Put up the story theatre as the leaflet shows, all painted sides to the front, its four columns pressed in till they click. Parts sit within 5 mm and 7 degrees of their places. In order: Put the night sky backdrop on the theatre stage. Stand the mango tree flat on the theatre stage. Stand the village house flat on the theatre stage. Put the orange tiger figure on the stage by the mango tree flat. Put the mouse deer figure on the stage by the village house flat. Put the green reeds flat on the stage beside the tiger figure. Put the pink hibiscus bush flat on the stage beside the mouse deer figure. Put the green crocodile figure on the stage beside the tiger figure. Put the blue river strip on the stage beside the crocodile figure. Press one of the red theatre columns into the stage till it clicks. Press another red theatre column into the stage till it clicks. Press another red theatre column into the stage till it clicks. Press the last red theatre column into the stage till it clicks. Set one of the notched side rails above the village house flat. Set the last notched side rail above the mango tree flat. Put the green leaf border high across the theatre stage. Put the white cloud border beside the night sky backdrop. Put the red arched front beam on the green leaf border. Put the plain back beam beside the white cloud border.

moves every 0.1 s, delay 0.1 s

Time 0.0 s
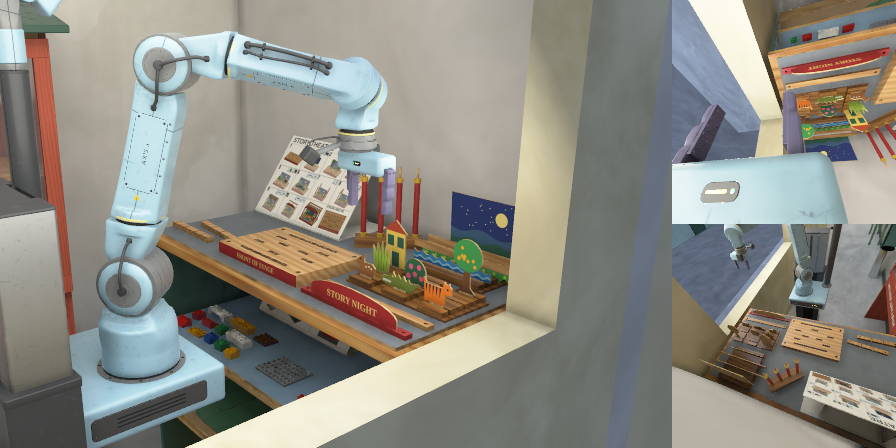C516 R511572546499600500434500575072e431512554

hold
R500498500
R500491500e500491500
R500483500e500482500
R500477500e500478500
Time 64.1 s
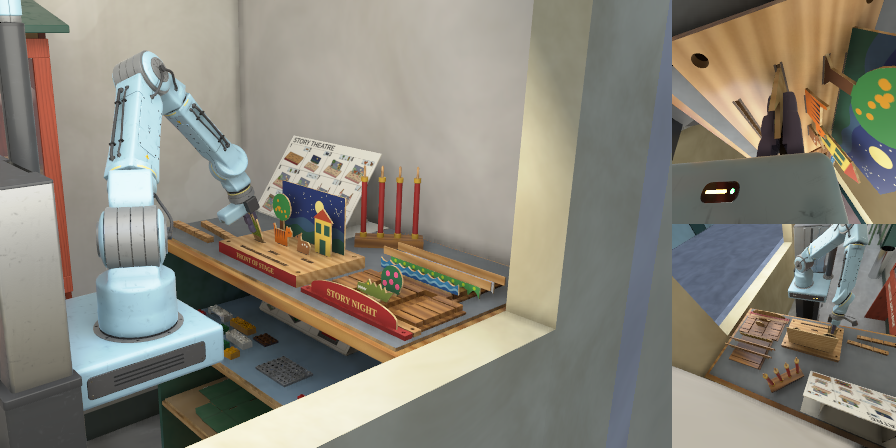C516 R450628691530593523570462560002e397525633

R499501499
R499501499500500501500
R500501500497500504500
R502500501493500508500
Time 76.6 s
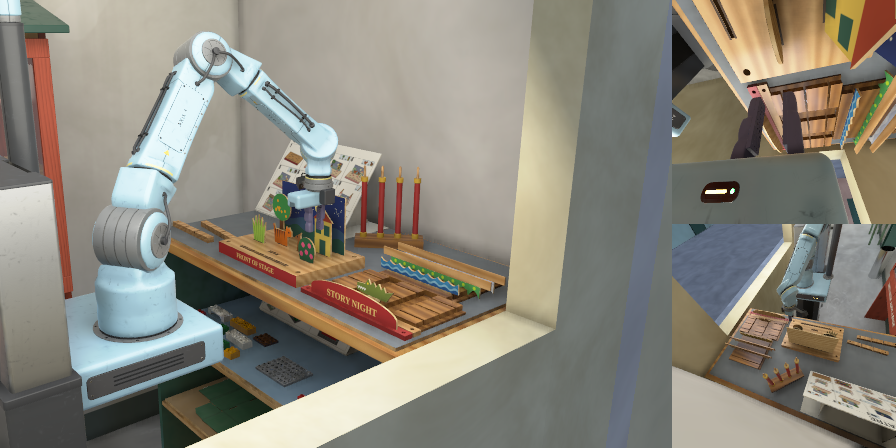C516 R496615641499600500576500565022e437514617

R531513459
R532514459500500499500
R532514460
R531513460
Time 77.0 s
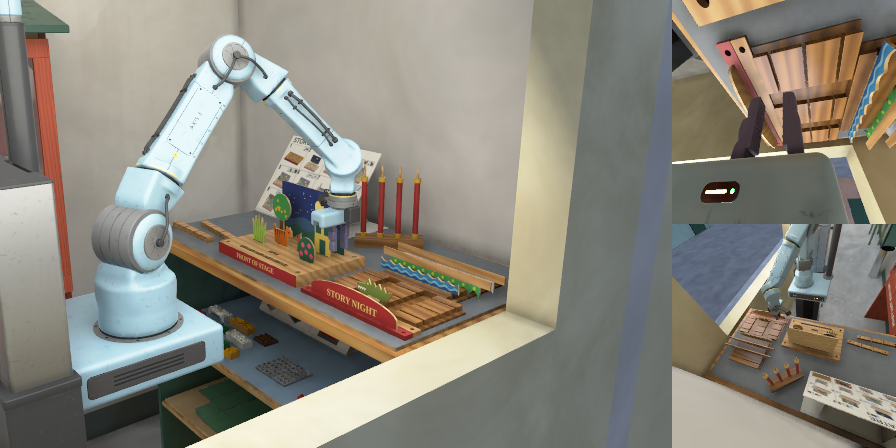C516 R510621623500600500576500565022e450516611

R530512461
R530512462
R526511467
R520508474
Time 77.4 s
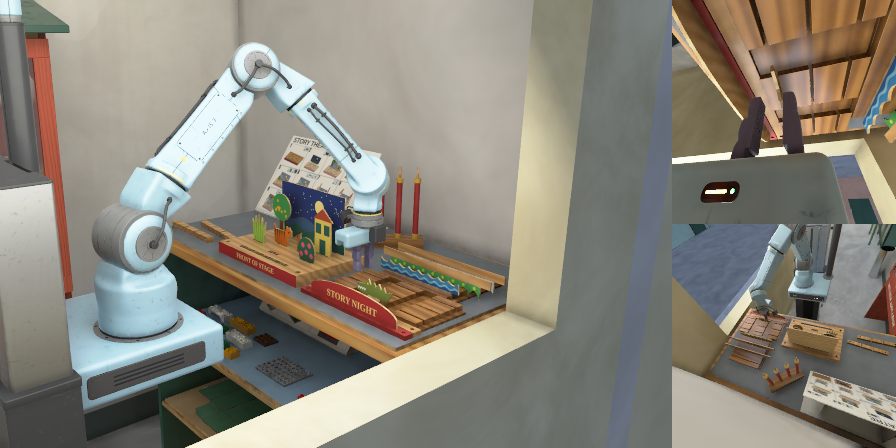C516 R523626607500600500576500565022e463520605

R513505484
R506502493
hold
hold
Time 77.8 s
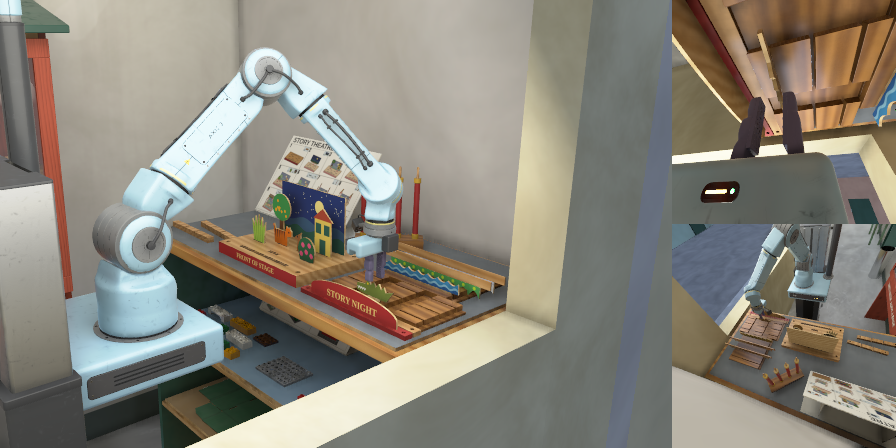C516 R526627603500600500576500565022e466521603

hold
R499511499
R498522498
R496521497499500501500
R495514496
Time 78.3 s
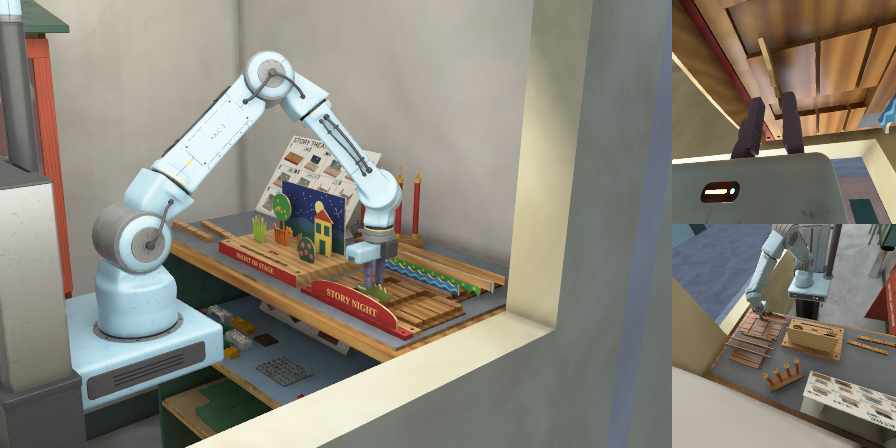C516 R526633602500600500576500565022e469524604

R496507497
R499503498
hold
R500500500500500500478
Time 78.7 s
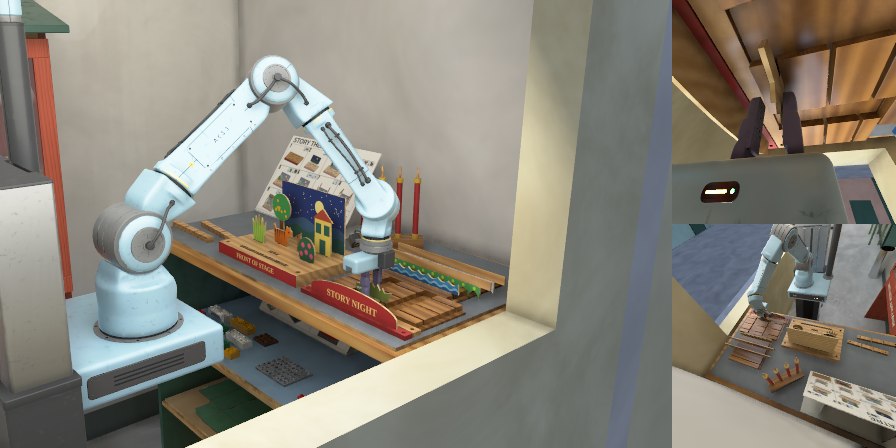C516 R524636601499600499576501565022e470525604

hold
hold
hold
hold
hold
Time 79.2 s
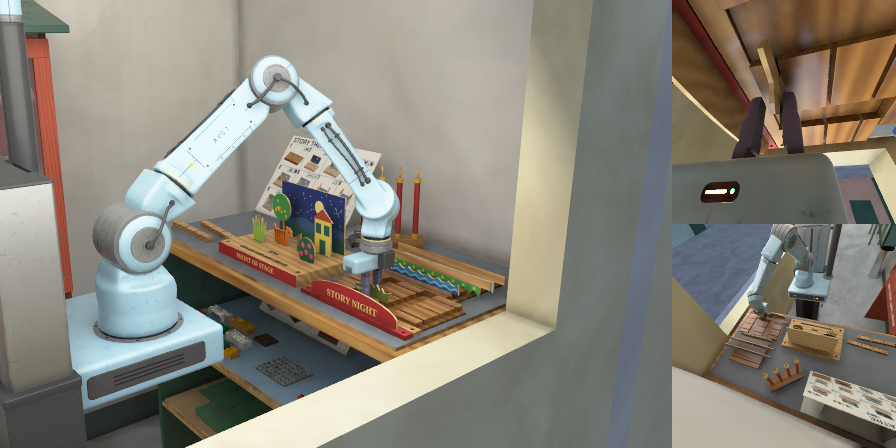C516 R524636601499600499576501565012e470525604

hold
hold
hold
hold
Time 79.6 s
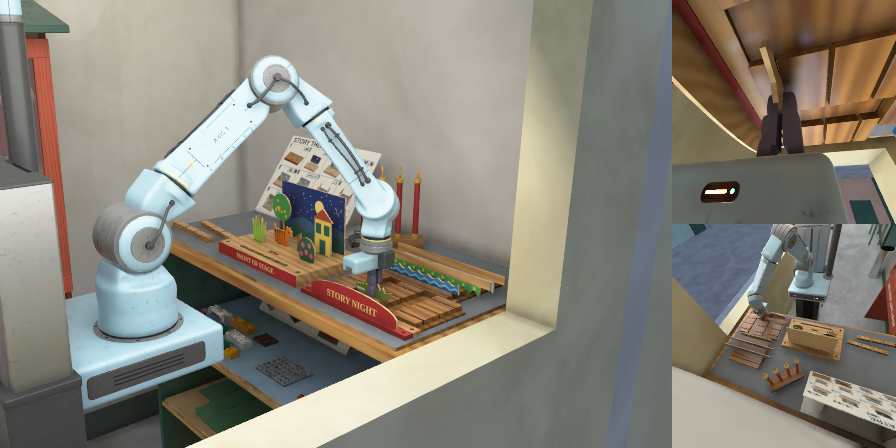C516 R524636601499600499576501565002e470525604

R500490500
R500480500
R498472502
R495471506501500499500
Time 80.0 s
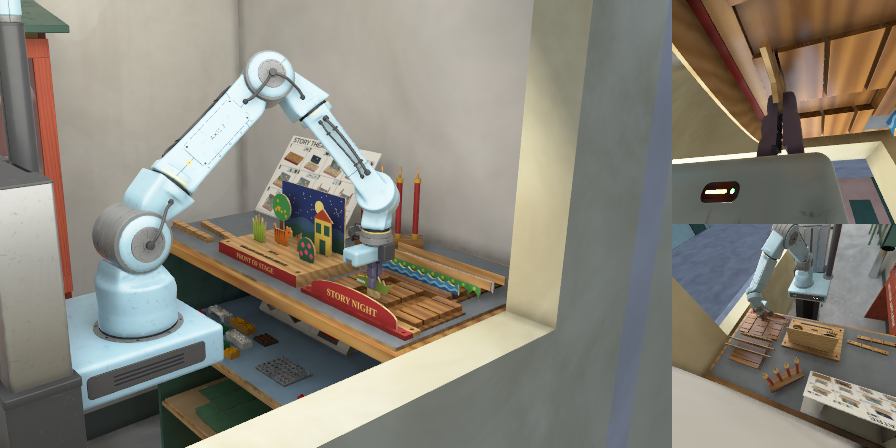C516 R524628601500600499576501565002e466520603

R482482517502500497500
R470494528503500496500
R465500535504500496500
R465501535504500496500
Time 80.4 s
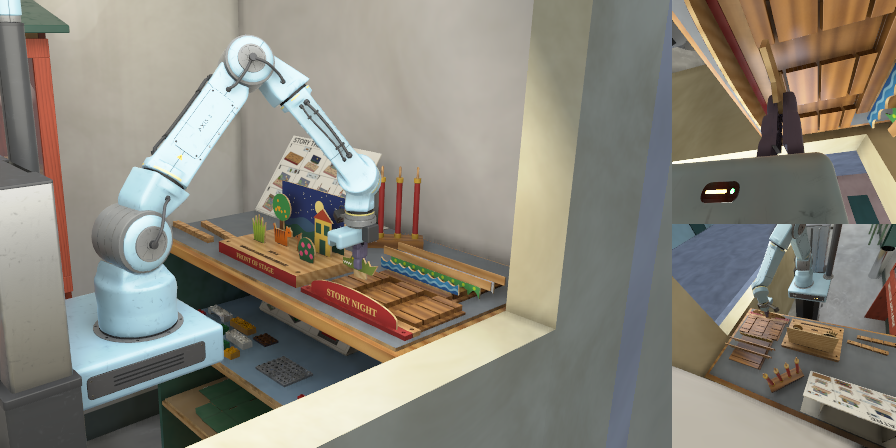C516 R513624612505600504576494565002e454514605

R464501535504500495500
R463501536504500495500
R465501535504500496500
R465501535504500496500
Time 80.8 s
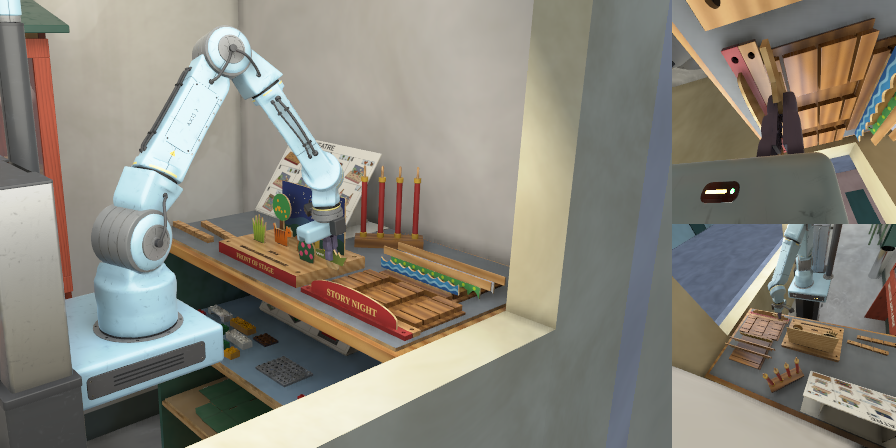C516 R497624627512599510575485564002e442510608

R464500536504500495500
R464500535504500495500
R464501535504500496500
R464501535504500496500
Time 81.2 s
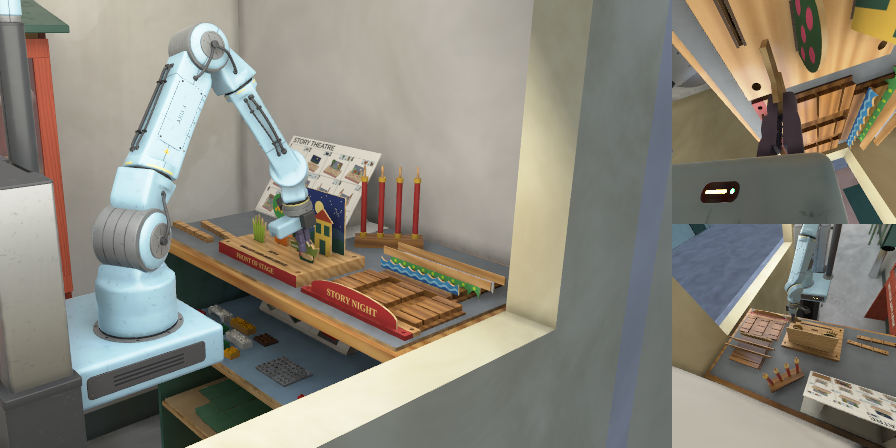C516 R481624643519597515574475563002e430509612

R464500536505500495500
R465500535504500495500
R466501533504500496500
R469502531504500496500
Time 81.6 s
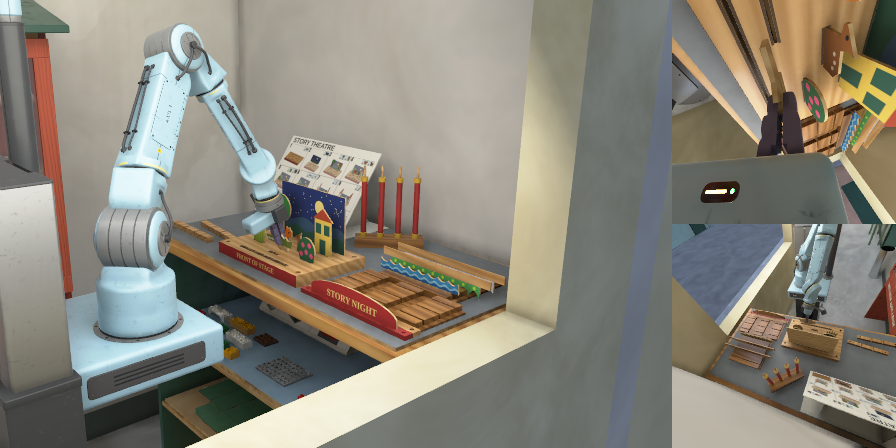C516 R466625659526594521572466561002e415510618

R479507521503500497500
R486512513
R495509506
hold
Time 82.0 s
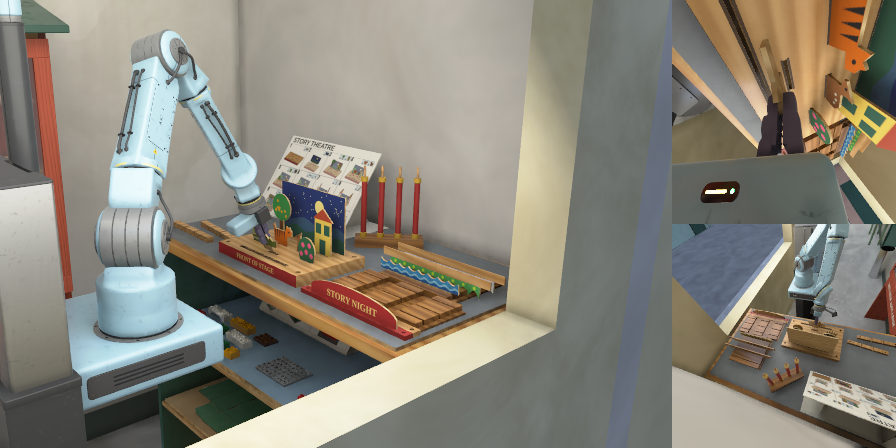C516 R459628665529593524571463560002e411514622

R500500500
hold
hold
R504501502
R507502505
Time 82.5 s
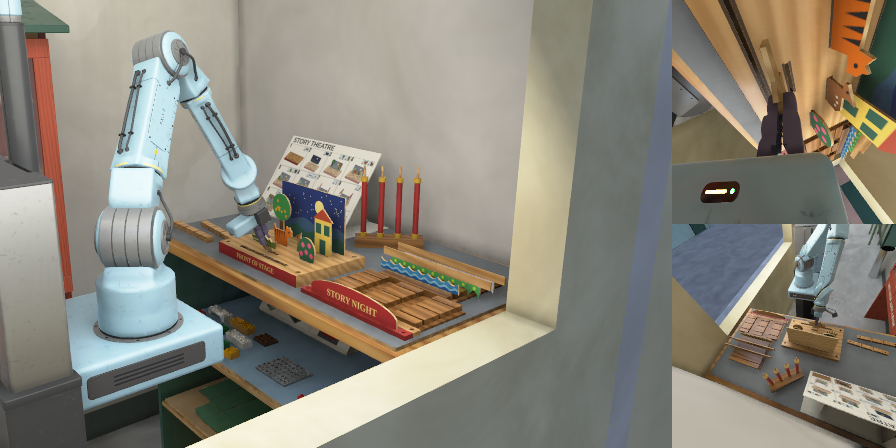C516 R459628665528593524571463560002e411514622

R507504505
R504505503
R502504502
R501502501
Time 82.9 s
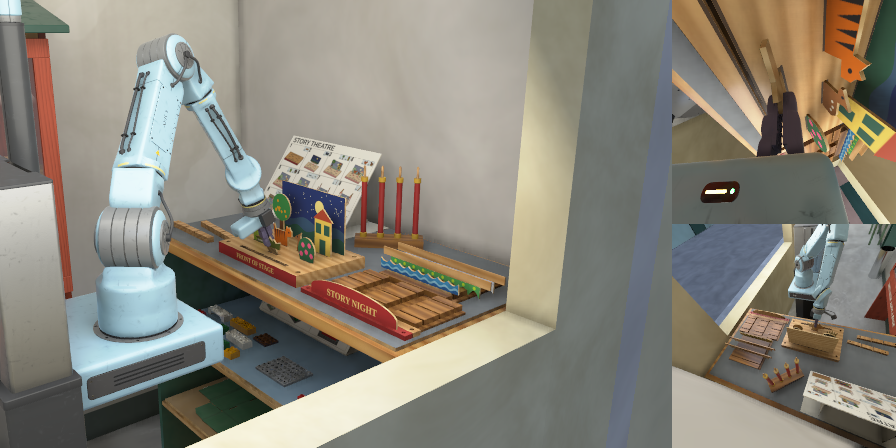C516 R462630667528593524571463560002e413515624

R499501499
R498502499
R500501500497499503500
R501500501493499508500
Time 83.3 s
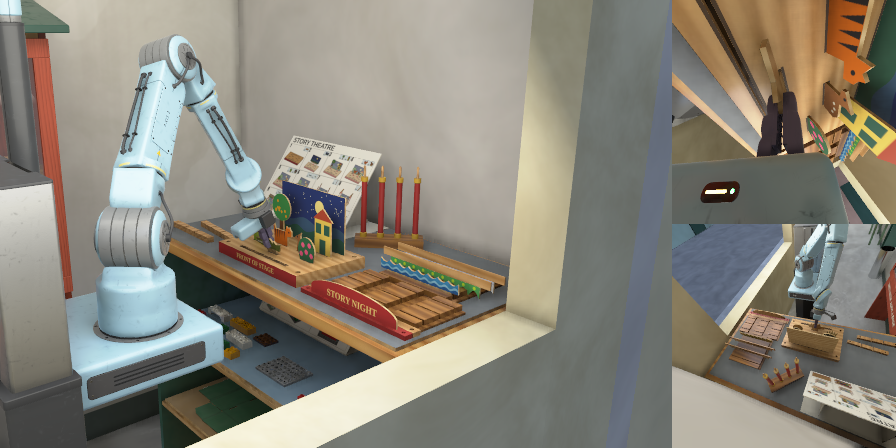C516 R462631667528593523571463560002e413516625

R501500502492500510500
R501501501492500509500
R502501501492500509500
R502501501491500509500
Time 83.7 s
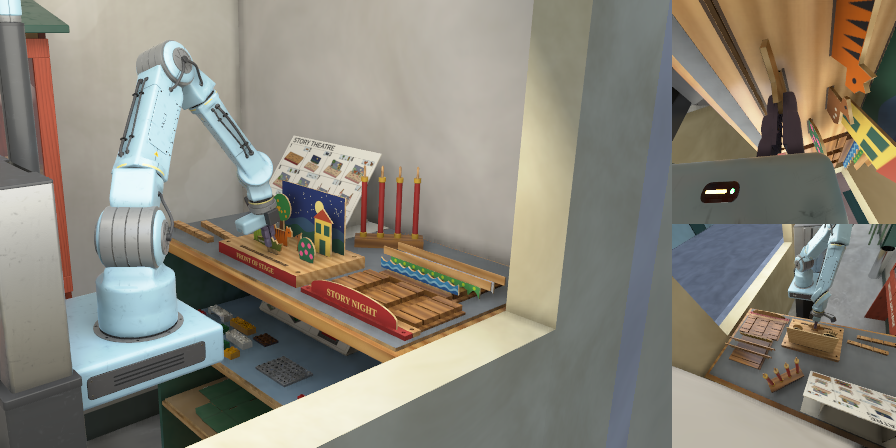C516 R462631668514598512574481564002e412521629

R502501501491500510500
R502502501493500509500
R501505501496500505500
R500507501
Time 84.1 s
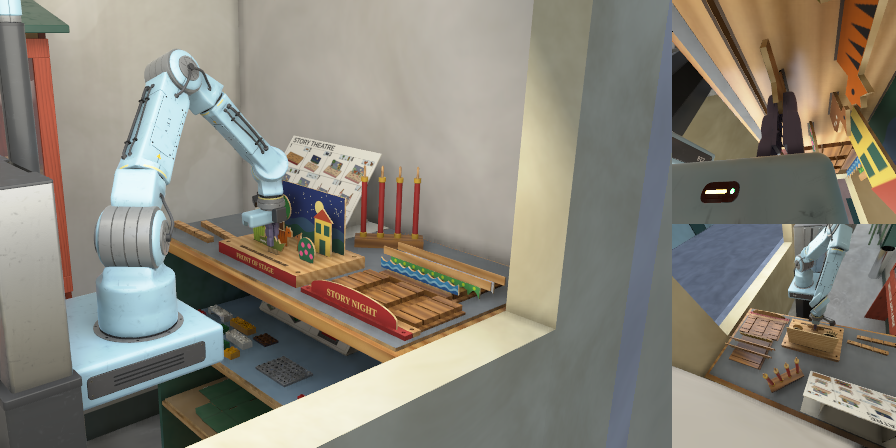C516 R464631668501600500576499565002e415525633

R500508501
R501507500
hold
R500501500
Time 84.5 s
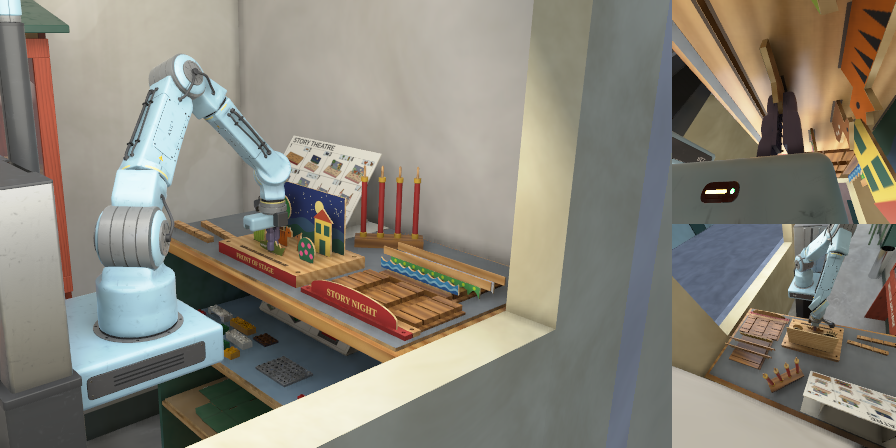C516 R464634668500600499576500565002e416526634

hold
hold
R500501500500500500510
R500501500500500500503
R500498500
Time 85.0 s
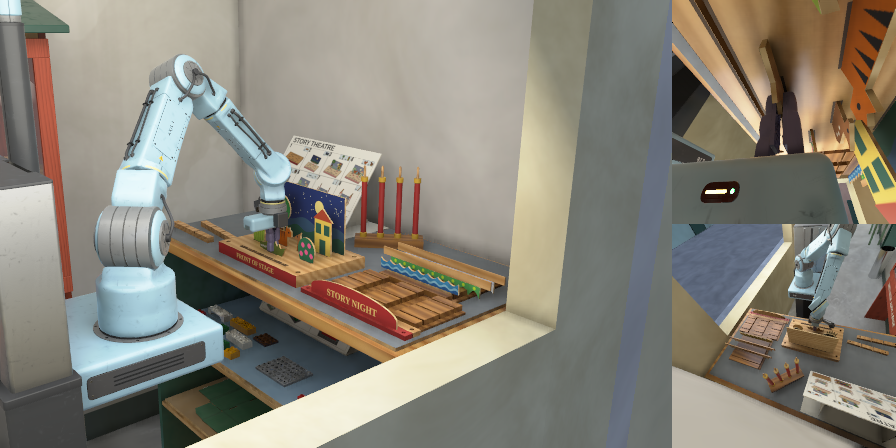C516 R463635668500600499576500565009e416527634

R501491500
R501481501
R501470501
R505460498500500500514
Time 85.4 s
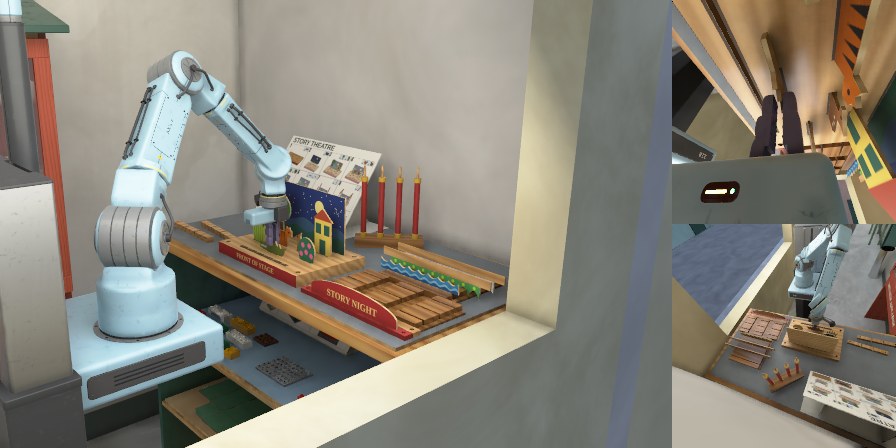C516 R464627669500600500576500565008e415522631

R513454494e498481481
R524460489
R536472484
R546485480
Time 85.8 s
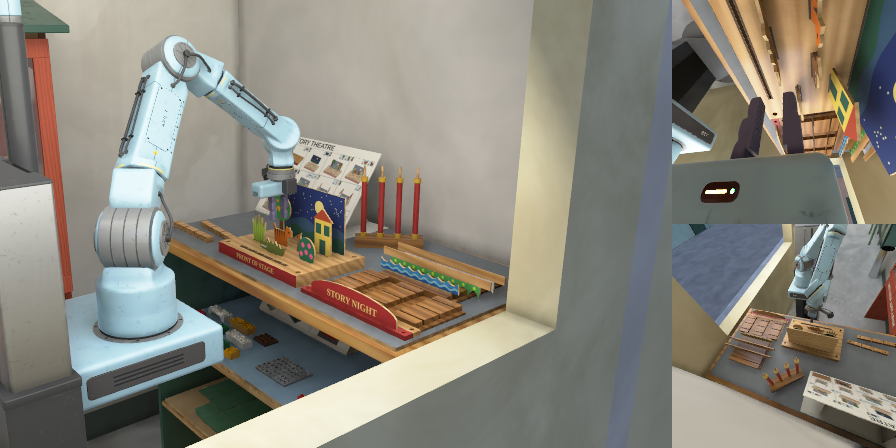C516 R474610664501600500576500565022e418516624

R549497478
R549504478
R550506478
R550506477
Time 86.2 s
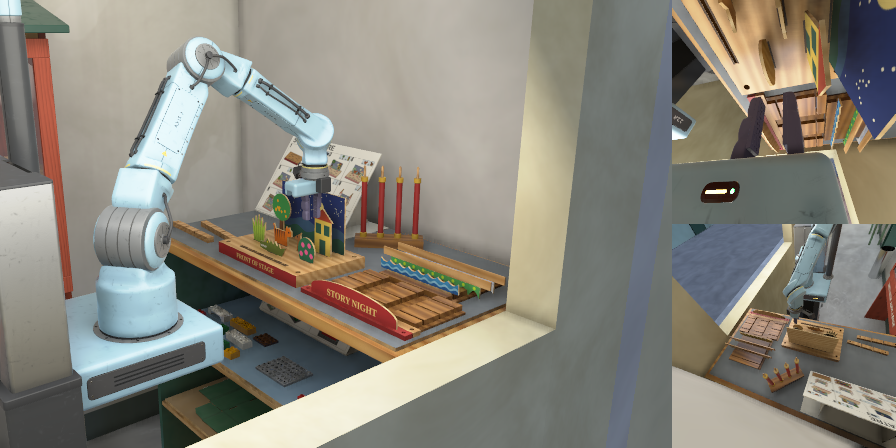C516 R496610654500600499576500565022e433518623

R549505478
R550505478
R550505478
R549505478
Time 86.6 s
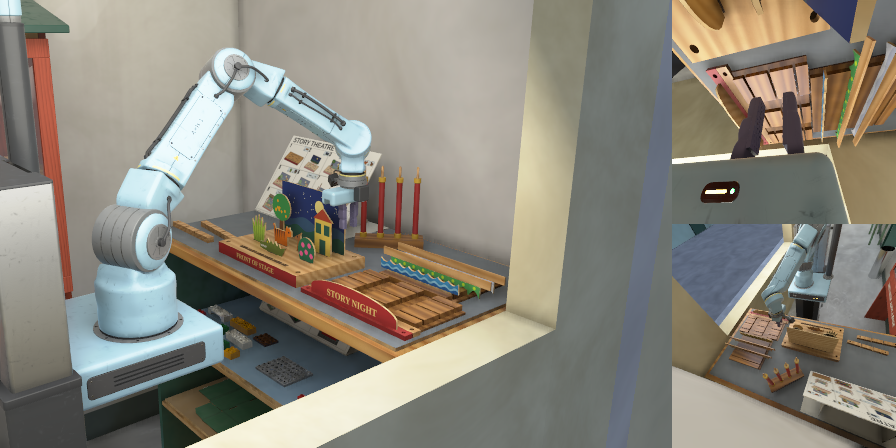C516 R518612644500600500576500565022e449524621

R549506478
R550506478
R550506478
R545512480
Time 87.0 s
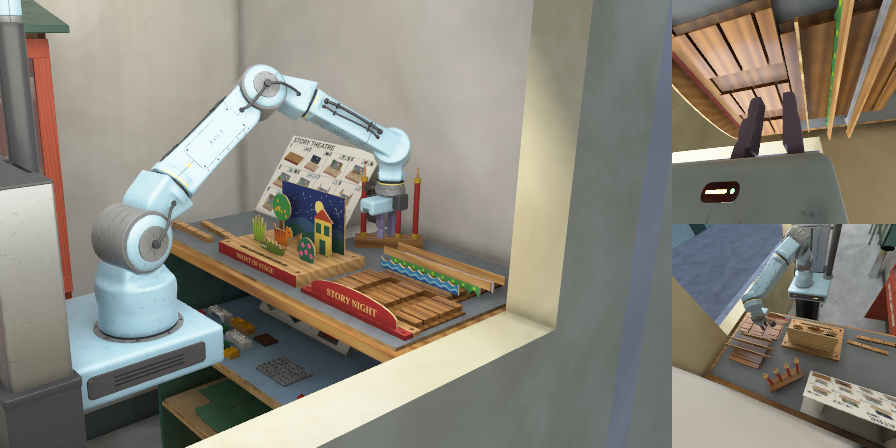C516 R540615635500600500576500565022e466533617

R538523483
R527529488500499499500
R514529494
R504521498
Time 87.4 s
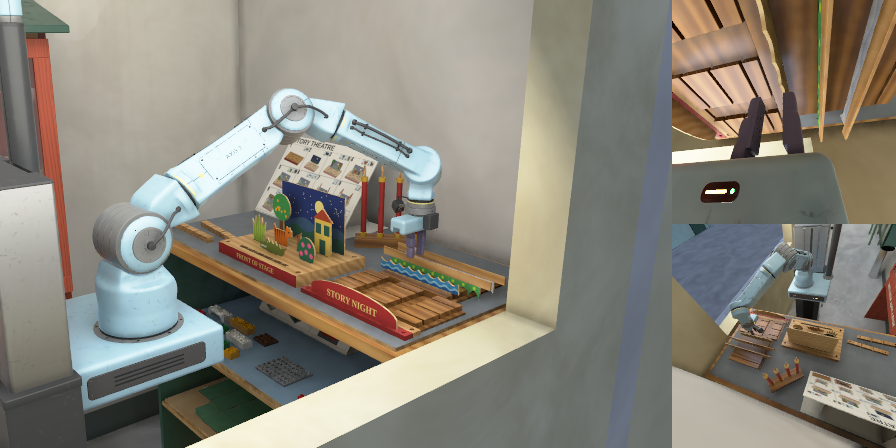C516 R552626629500600500575500566022e478544614

R501510499
hold
hold
hold
R502509501501501501500
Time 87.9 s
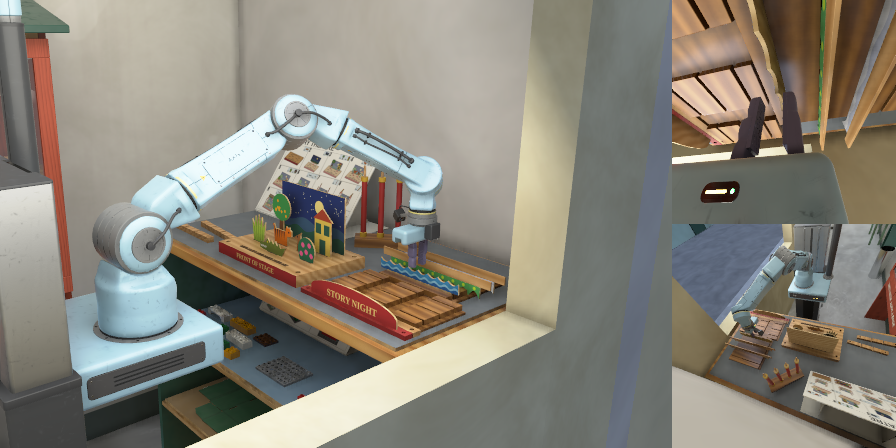C516 R552629629501600500575500566022e479545614

R503518501
R500519499e503511505
R495513497
R496506497
